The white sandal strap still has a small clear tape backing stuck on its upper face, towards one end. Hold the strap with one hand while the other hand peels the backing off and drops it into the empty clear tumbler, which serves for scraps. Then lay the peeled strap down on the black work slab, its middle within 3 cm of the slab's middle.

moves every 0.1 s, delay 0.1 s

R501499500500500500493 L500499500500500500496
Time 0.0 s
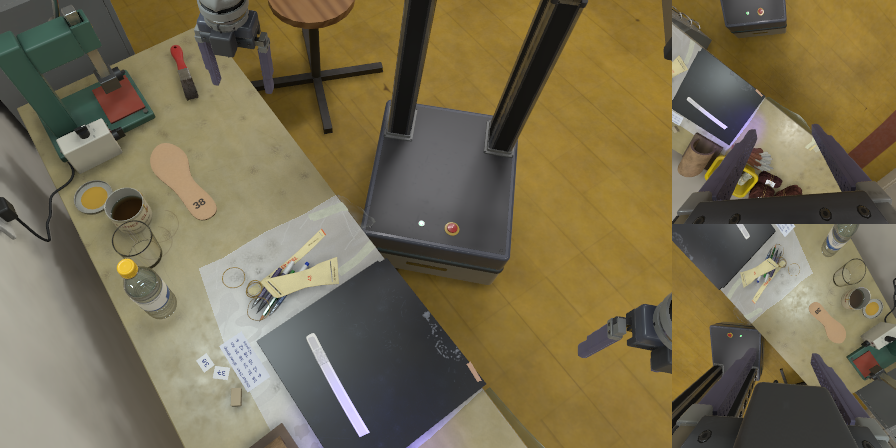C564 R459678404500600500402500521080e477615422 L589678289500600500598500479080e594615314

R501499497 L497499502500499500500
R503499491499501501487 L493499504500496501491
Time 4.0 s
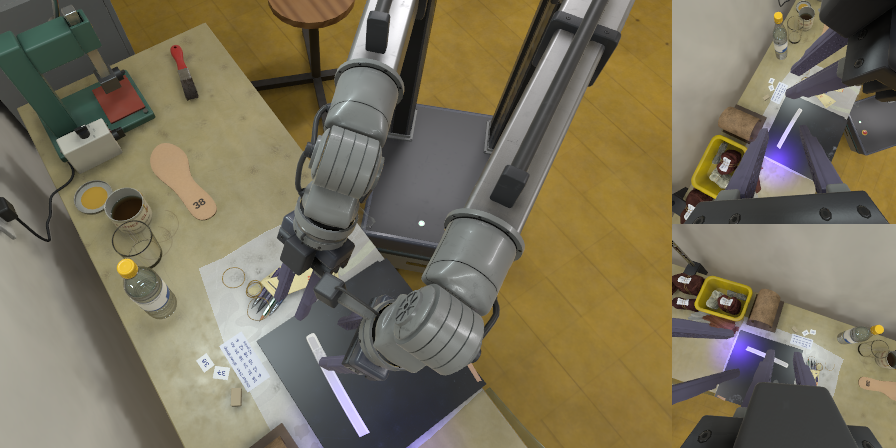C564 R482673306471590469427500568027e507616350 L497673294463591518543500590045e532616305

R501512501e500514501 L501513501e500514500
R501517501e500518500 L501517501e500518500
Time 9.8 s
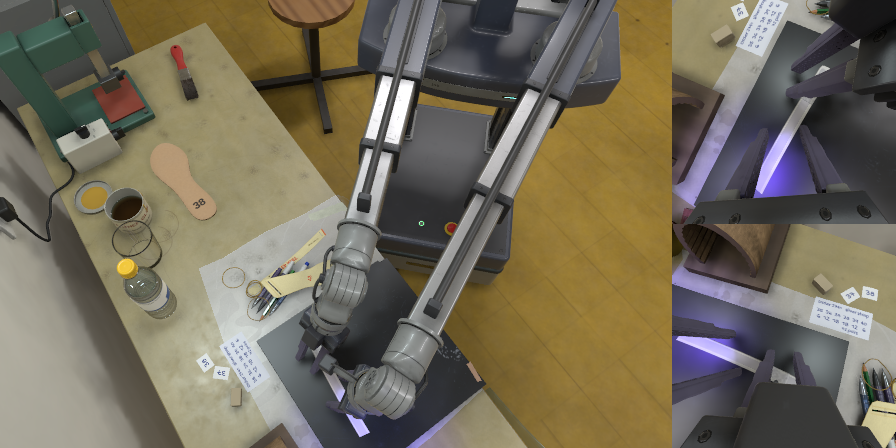C564 R482764306471590469427500568027e507708350 L497766294468593515543500590045e530708306

L501501500499500498500
L500501500499500498500
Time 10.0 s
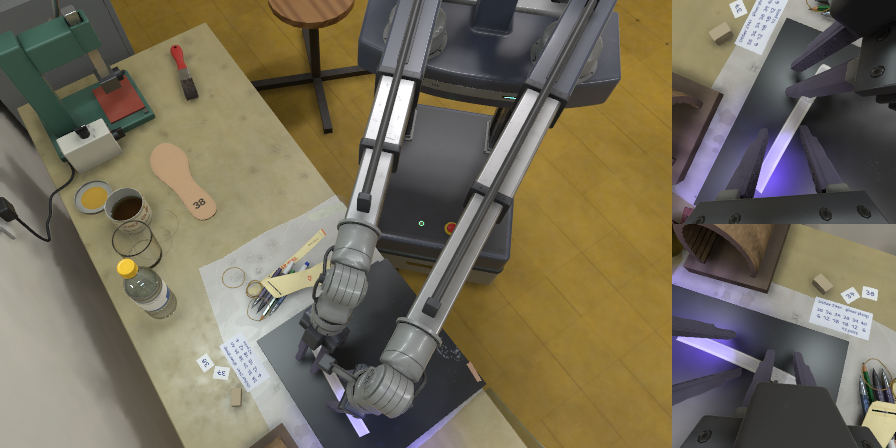C564 R482764306471590469427500568027e507708350 L497767294469594515543500590045e529708306

L500501501498500497500
hold
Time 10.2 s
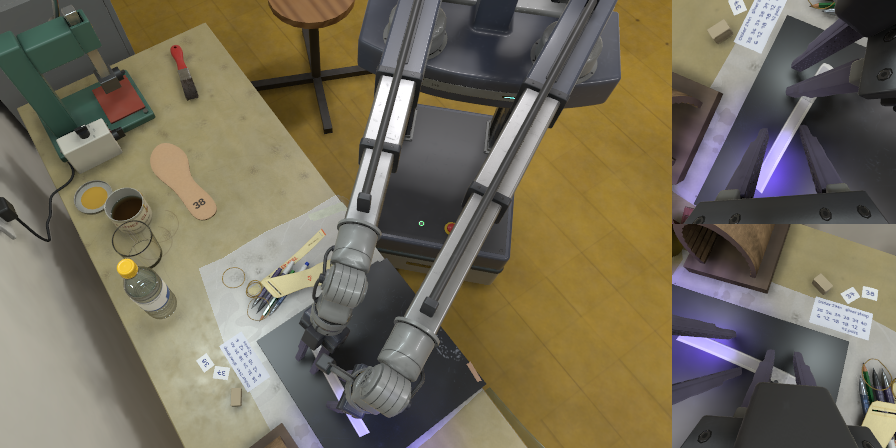C564 R482764306471590469427500568027e507708350 L497767294471595514543500590045e528708306

L500500501499500498500
L500499500500500500500
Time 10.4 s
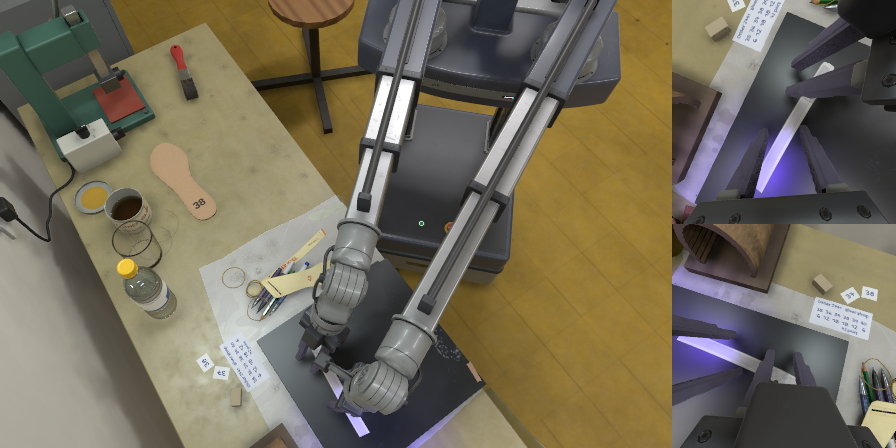C564 R482764306471590469427500568027e507708350 L497767294472595513543500590045e527708307

hold
hold
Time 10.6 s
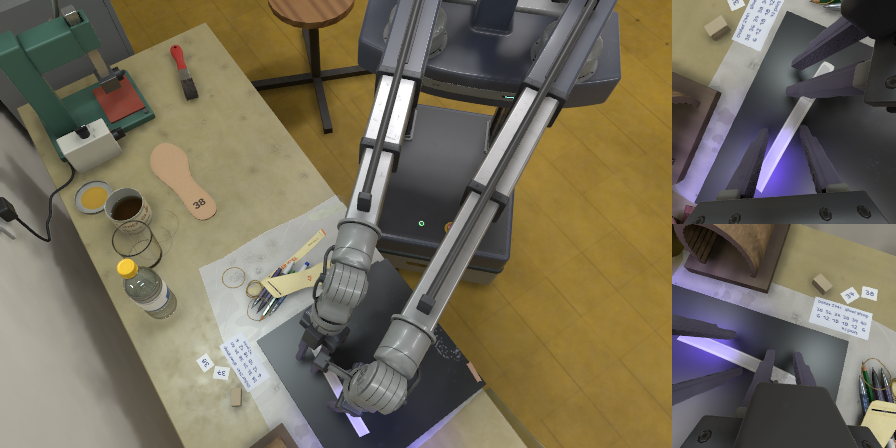C564 R482764307471590469427500568027e507708350 L497767294473595513543500590045e527708307

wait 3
L500499501500500500465
hold
hold
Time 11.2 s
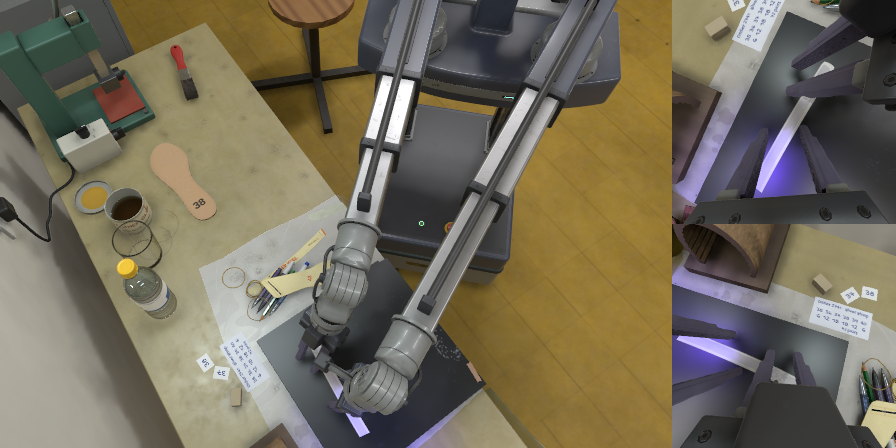C564 R482764307471590469427500568027e507708350 L497767294472595513543500590045e527708307

hold
hold
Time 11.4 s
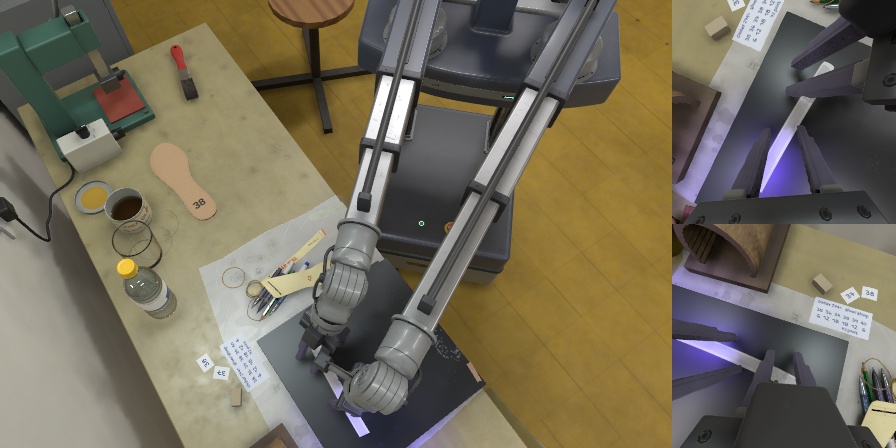C564 R482764306471590469427500568027e507708350 L497767294473595513543500590034e527708307

hold
hold
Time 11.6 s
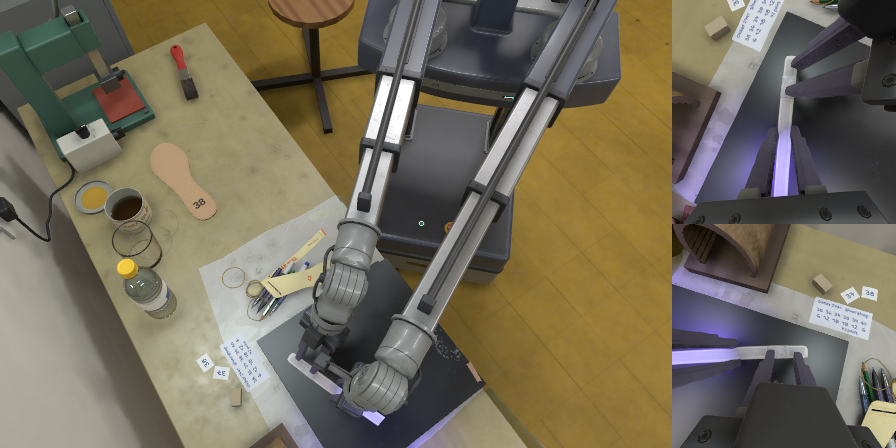C564 R482764306471590469427500568027e507708350 L497767294472595513543500590016e527708307

L500499500500500500497
hold
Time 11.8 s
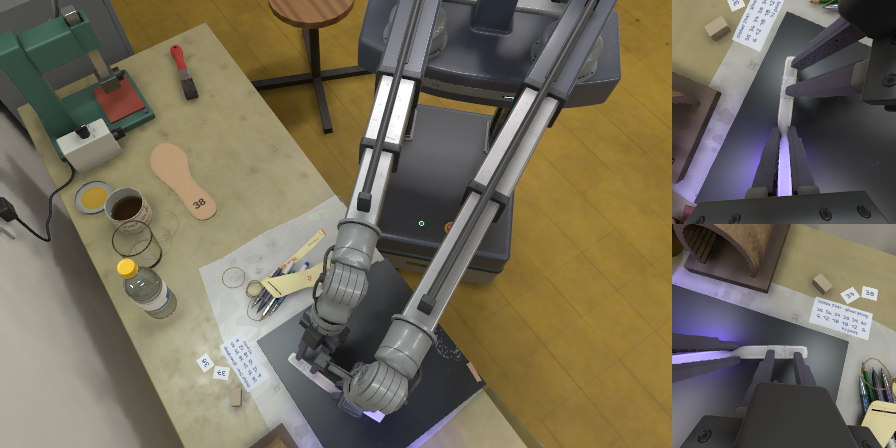C564 R482764306471590469427500568027e507708350 L497767294472595513543500590010e527708307

hold
R500499500500500500493
R500500499
R500500497501500499500
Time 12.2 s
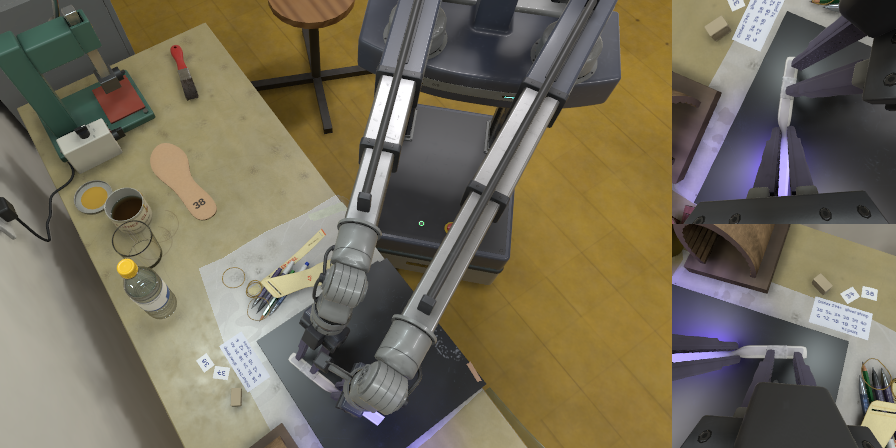C564 R482764307471590469427500568027e507708350 L497767294473595513543500590009e527708307

R501501496502500498500 L500499501500500500504
R501502495502500498500
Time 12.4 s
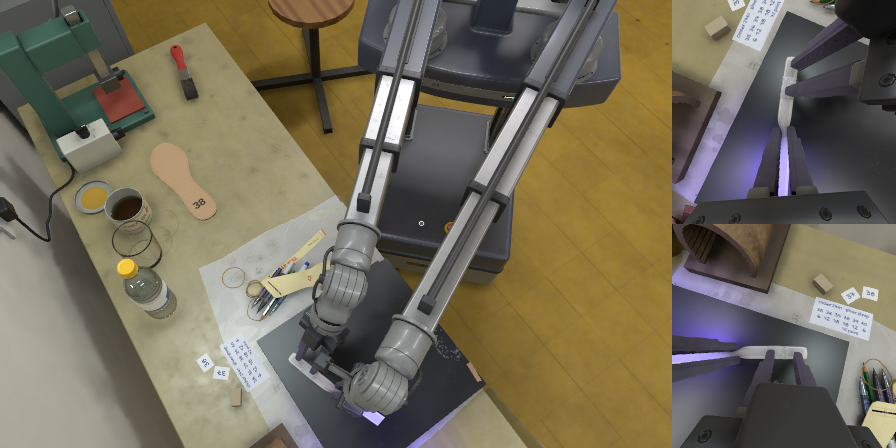C564 R482764306471591469427500568027e507708350 L497767294473595513543500590009e527708307

R500502495502500498500
R500502495502500498500
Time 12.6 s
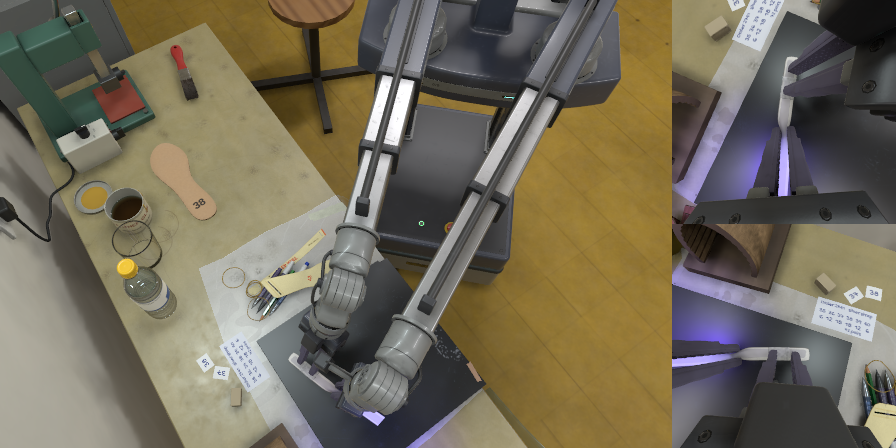C564 R482765305473592470427500568020e506708348 L497767294472595513543500590009e527708307

R500502495502500498500 L499499500500500500497
R501502495502500498500
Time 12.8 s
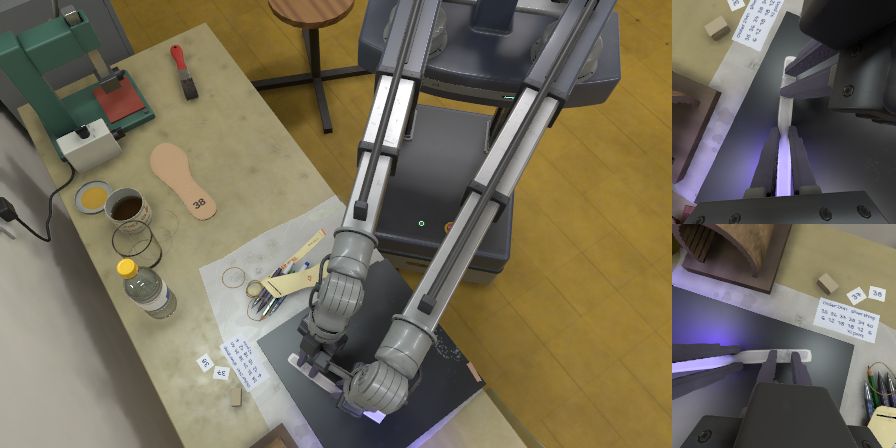C564 R482765304474592472427500568020e505708346 L497767294473595513543500590013e527708307

R501501496502500498500 L499499500500500500496
R500501498502500498500
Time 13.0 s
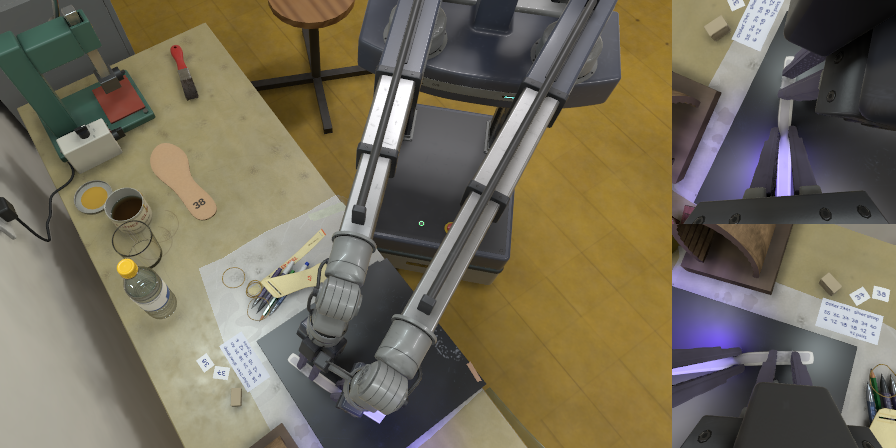C564 R482766303475593473427500568020e505708344 L497767294473595513543500590013e527708307

R500501500
R500501500502500499500
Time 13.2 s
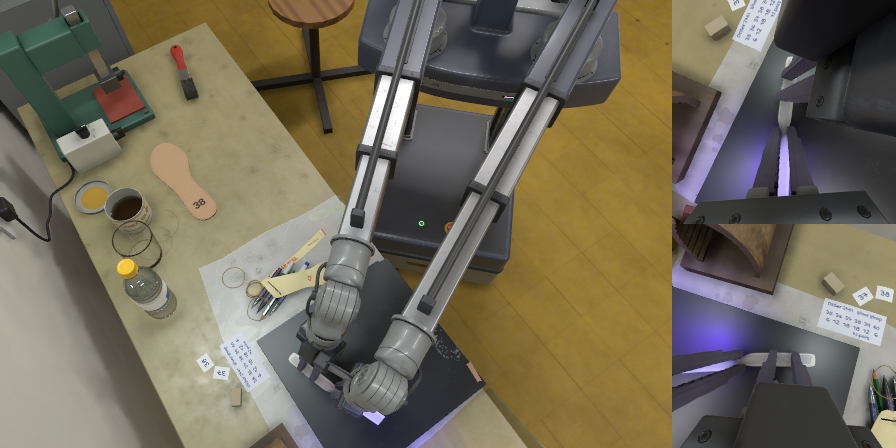C564 R482766302477594474427500568020e504708343 L497767294473595513543500590010e527708307

R501501500502500499500
R500501500502500498500
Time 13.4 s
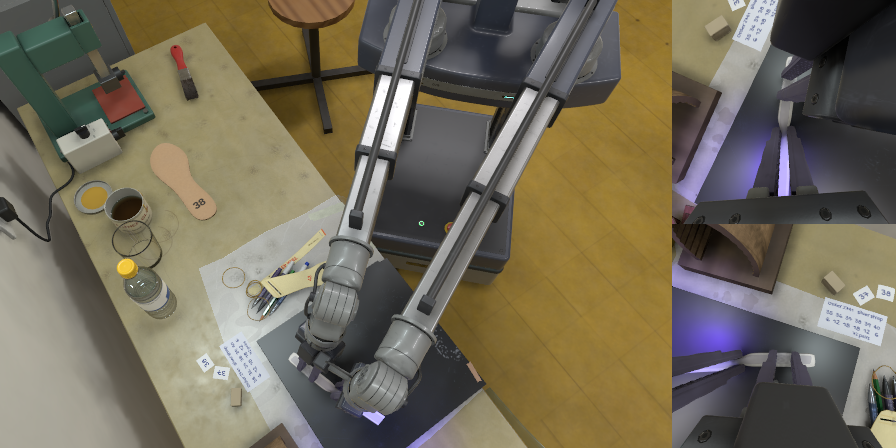C564 R482767303477594475427500568020e503708342 L497767294473595513543500590009e527708307

hold
R501499500500500500500 L500499500
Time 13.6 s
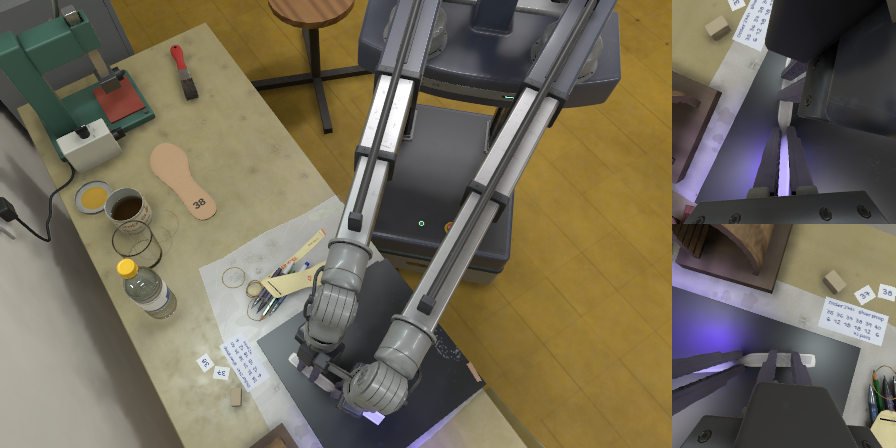C564 R482767302478595477427500568020e503708341 L497767294473595513543500590009e527708307

hold
hold
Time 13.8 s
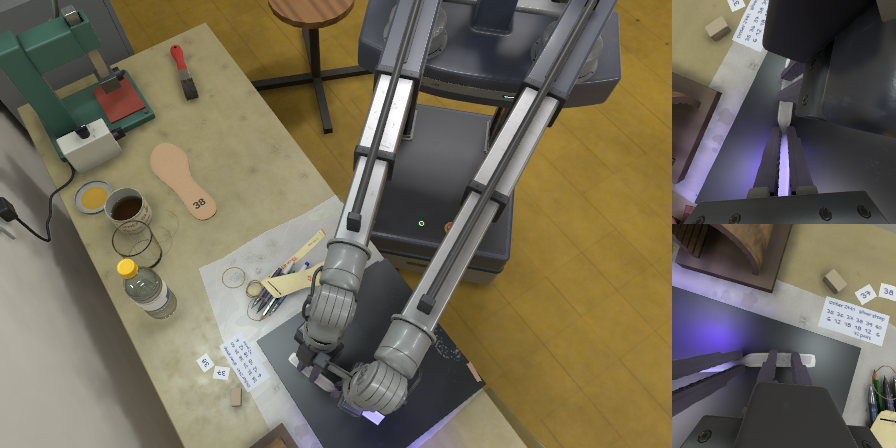C564 R482767302478595477427500568020e503708341 L497767294473595513543500590009e527708307

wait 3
R501500501501500499490
hold
